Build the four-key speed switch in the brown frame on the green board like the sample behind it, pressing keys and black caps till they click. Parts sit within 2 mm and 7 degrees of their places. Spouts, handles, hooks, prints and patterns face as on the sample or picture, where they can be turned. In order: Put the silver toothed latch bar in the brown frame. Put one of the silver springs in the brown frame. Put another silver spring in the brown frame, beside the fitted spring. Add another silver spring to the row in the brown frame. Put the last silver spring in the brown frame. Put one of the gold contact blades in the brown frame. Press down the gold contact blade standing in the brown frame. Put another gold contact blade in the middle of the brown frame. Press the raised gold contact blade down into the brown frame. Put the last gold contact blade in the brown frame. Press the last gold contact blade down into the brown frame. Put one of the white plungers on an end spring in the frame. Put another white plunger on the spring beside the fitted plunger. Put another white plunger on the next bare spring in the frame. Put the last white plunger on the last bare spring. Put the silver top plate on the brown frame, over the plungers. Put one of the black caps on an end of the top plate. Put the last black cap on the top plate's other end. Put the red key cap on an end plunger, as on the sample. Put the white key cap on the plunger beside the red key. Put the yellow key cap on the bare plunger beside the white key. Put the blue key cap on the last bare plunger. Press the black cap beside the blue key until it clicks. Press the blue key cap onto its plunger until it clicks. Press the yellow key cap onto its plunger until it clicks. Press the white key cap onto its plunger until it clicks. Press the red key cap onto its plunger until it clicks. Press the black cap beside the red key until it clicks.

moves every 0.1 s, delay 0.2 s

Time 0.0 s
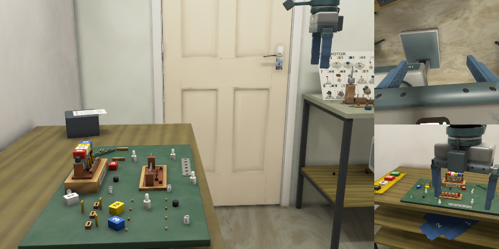C514 R585523486501600500515500599110e644427432

hold
B505500500
B517500500
B533500499
B546500499
B553500499
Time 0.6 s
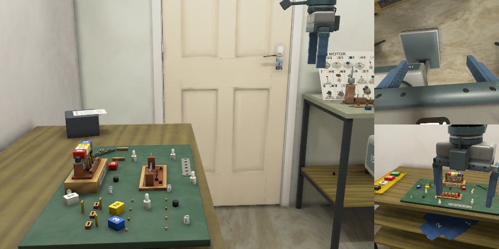C514 R581523486500600500515500599110e641427432

B554500499
B549500499
B538500499
B523500500
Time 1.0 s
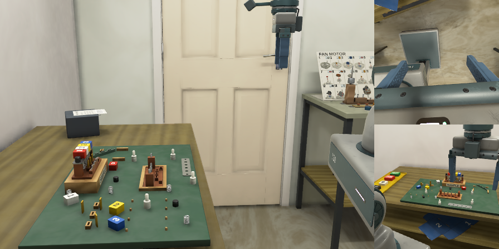C514 R558523490501600500515500599110e620427435

hold
hold
hold
hold
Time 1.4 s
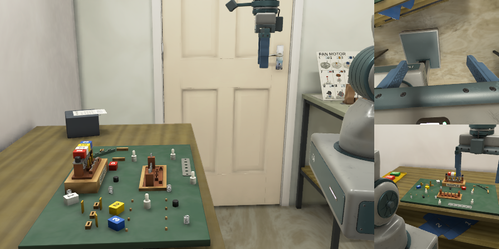C514 R550523491501600500515500599110e608427437

hold
hold
R495502500500500500460
R487506500500501500460
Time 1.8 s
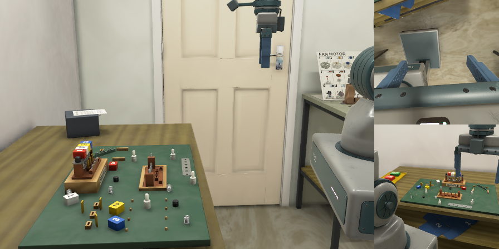C514 R550523491501600500515500599110e609427437

R476511501500505500460
R466515501500509500460
R458518501500517500460
R454521501500524500481
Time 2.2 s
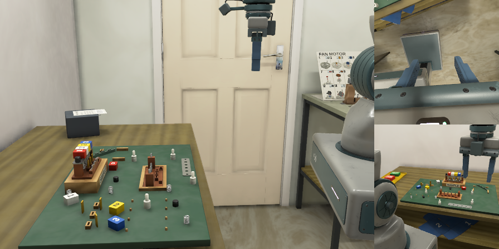C514 R543526491501600500520500598051e602427438

R453521502500527501500
R453521502500529501500
R453521501500530501500
R453522501500530500500
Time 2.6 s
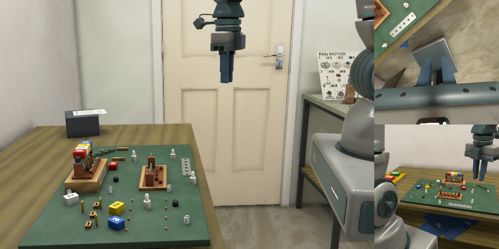C514 R523535492501600500553500585017e579429439

R453522501500530500500
R453522501500530501500
R454521502501529501500
R454521502501529501500e455530494
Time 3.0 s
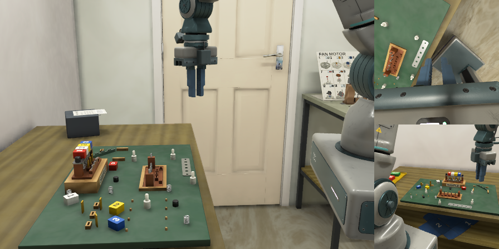C514 R503545492501600500585499553017e556437438

R453522502500530501500
R453523501500530500500
R454523502500530500500
R454523501500530501500
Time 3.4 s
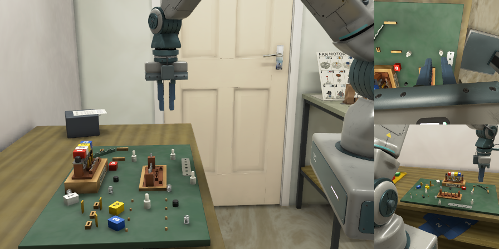C514 R482554493501600500599499512017e537450436

R454523501500529501500
R455523502500529501500
R455524503500528500500
R455524502500526500500
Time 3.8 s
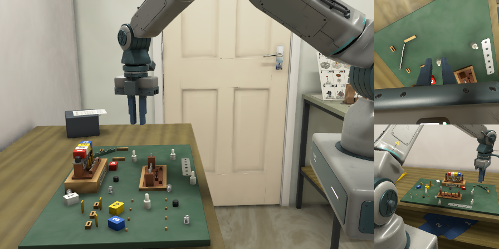C514 R462565493501600500595499468017e521468437

R459524502500519501500
R466522502500512501500
R477517501500506501500
R487512501
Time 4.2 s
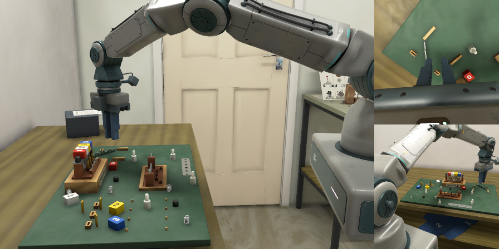C514 R444575494501600500579499439017e511488442

R495505501
R499501501
hold
hold
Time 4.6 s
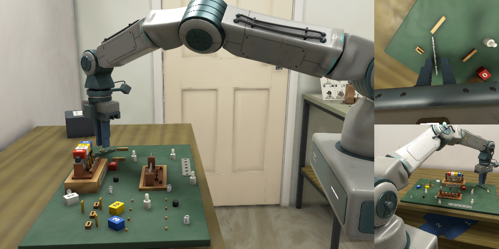C514 R439580494501600500577499436017e508497446

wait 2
R499505501
R498510502501500500500
R498512502
R499509500
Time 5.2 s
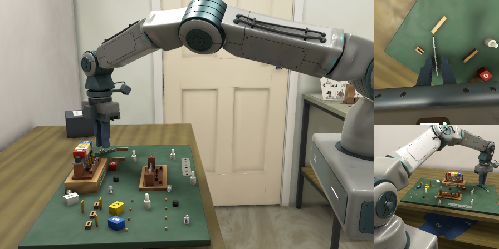C514 R439581495501600500577500436017e508498446

R500505500
hold
hold
R500500500500500500484
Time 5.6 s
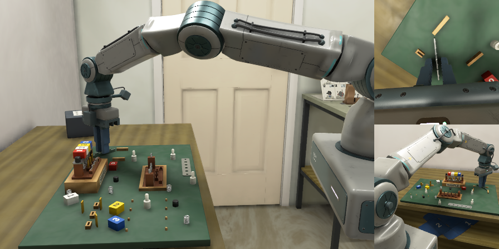C514 R439584495501600501577500436017e508500446

hold
hold
hold
hold
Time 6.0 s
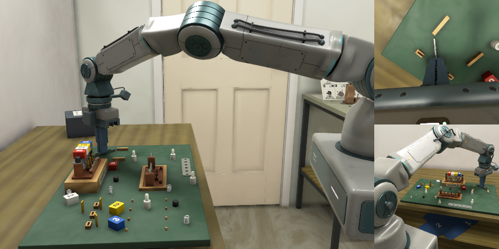C514 R439584495501600501577500436001e508500446

hold
R502495498
R506490495500499500500
R514484487501496501500e504474477
R523481480501493502500
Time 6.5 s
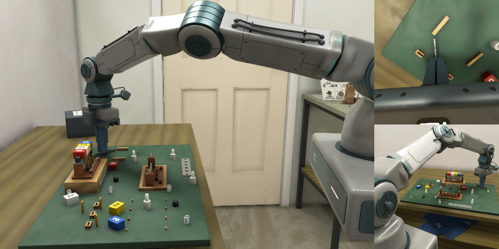C514 R439584495501600501577500436001e508500446

R528481473502489503500
R531483472502485503500
R532485471502483503500
R532486471502483503500
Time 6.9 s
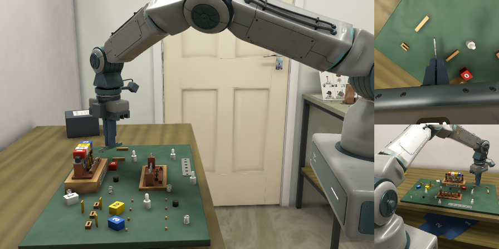C514 R447577487497600502583503444001e512484434

R532488471502483504500
R532490471502483504500
R533492470502483504500
R533494469501483504500
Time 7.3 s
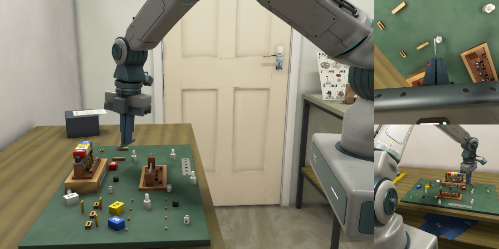C514 R461571474490599504594510468001e524465424

R533499468500483504500
R532504470500484503500
R526515475500488502500
R519523482500492502500
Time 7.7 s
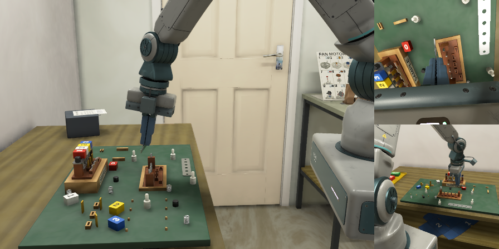C514 R475568461483598502598517493001e538450421

R510523491500496501500
R504516497
R501509499
hold
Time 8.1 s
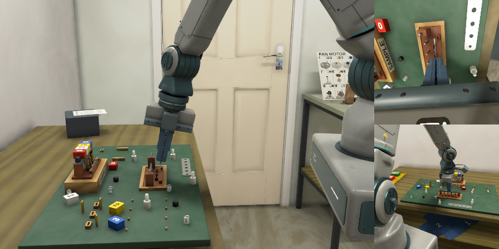C514 R483575453480598500598520506001e540448425

hold
hold
R499504500
R498507500
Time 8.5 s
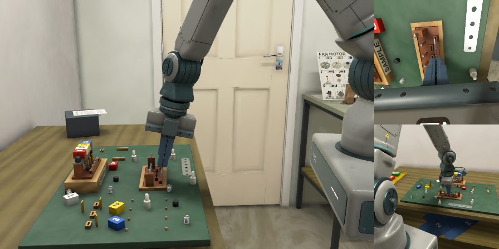C514 R484579452480598500598520506001e539449426

R499506500
R500503500
R501502499
R502501497
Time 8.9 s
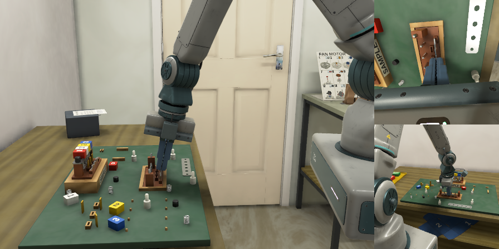C514 R483581452480598500598520506001e537450426

R501501497499500496500
R500501499500500492500e491511478
R499502499501500488500
R498502500501500486500
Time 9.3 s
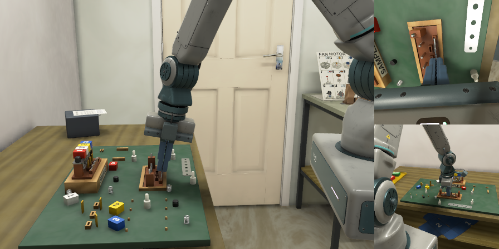C514 R484581452483599499598517506001e537451425

R498503501500500489500
R499504501
R500503501500500499500
hold
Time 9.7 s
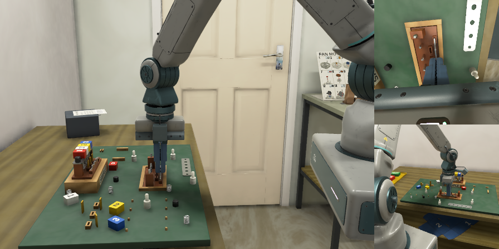C514 R483582452500600500600500506001e531458416

hold
hold
R500500500500500500510
R500500500500500500508
hold
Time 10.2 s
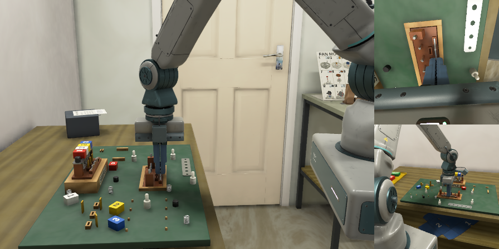C514 R483583452500600500600500506001e530459416

hold
R500497500
R500493499
R502486495
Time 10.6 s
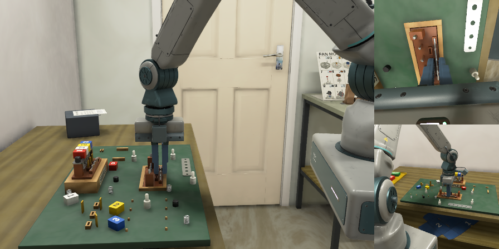C514 R483583452500600500600500506008e530459416

R504479488
R508478478
R511482468
R512494466
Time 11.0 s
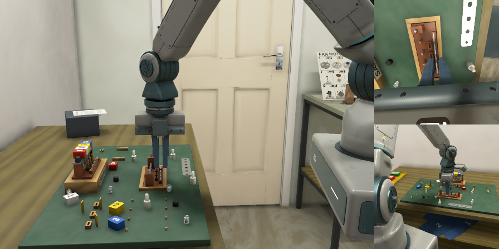C514 R484577450500600500600500506008e534455414

R509508472
R506516482500500499514
R503515492
R501510498
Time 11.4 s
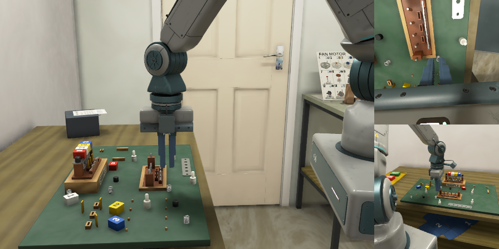C514 R488574436500600501600500506008e541451407

R500504500
hold
hold
hold
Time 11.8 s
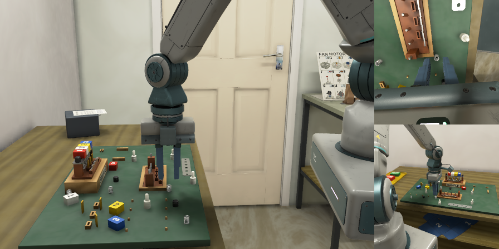C514 R489579434501600501600499506022e539453406

hold
hold
R500506500
R500512500
R500513500
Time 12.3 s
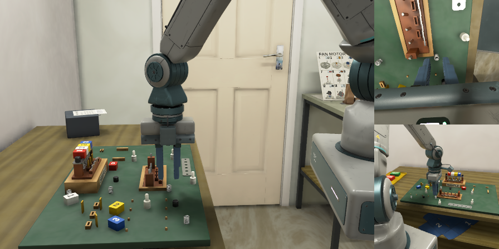C514 R489579434501600501600499507022e539453406

R500510500
R500506500
hold
hold
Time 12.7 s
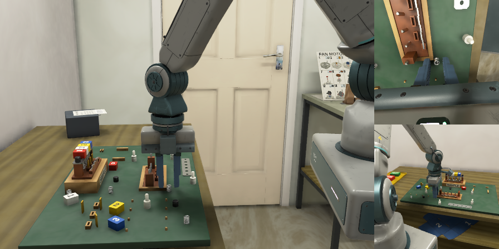C514 R489584434501600501600499506022e536456406

R500500500500500501486
hold
hold
hold
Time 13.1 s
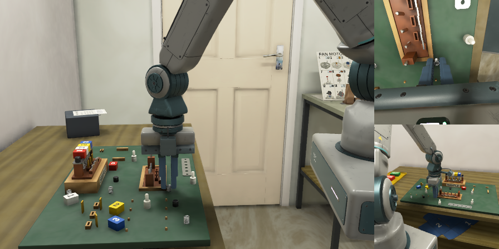C514 R489584434500600501600500507010e536456406

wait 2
R500495501
R499489501
R496480503
R491473507
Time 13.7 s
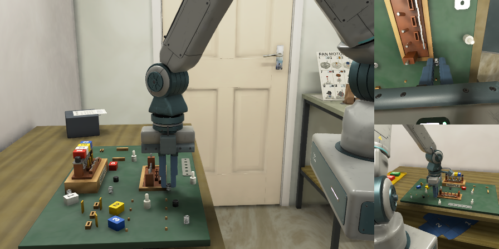C514 R489583434500600501600500506010e536455407

R484472514
R478478519e496502504
R478493518
R483508513
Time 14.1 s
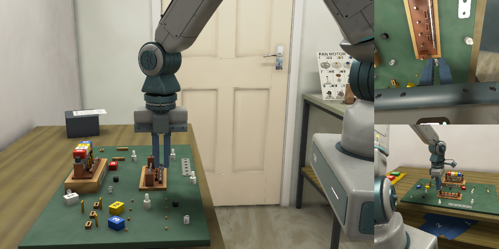C514 R484572438500600501600500507010e540452407

R490514507
R496512503
R500506501
hold
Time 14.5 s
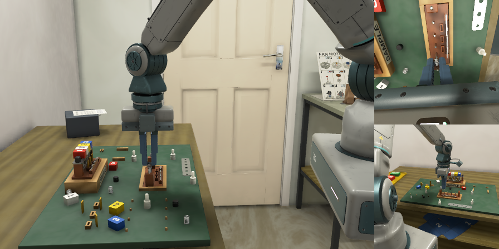C514 R477575443500600501600500506010e534456409

R500500500
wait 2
R500502500
R500504499500500499500
R500506499
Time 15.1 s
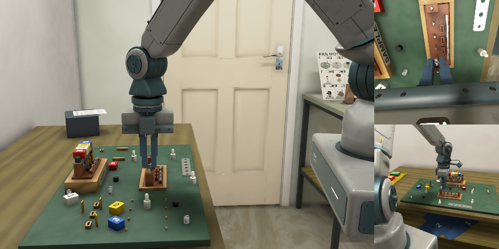C514 R477576443500600501600500506010e533457410

R500508500
R500510501
R500511501
R500510500
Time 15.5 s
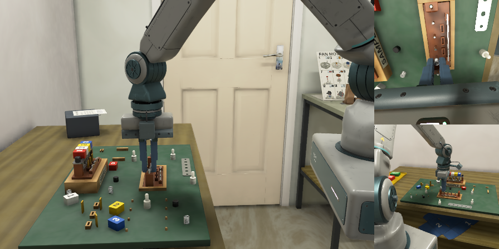C514 R477579443501600501600499507010e532459409

R501507500
R500504500
R500501500
hold
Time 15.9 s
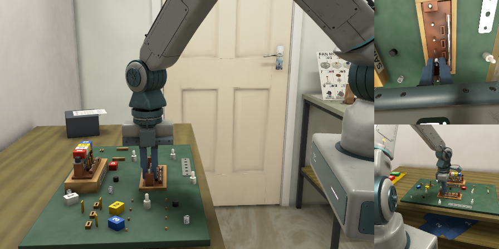C514 R478583443501600501600499507010e530461410

hold
R500500500500500500506
hold
hold
hold
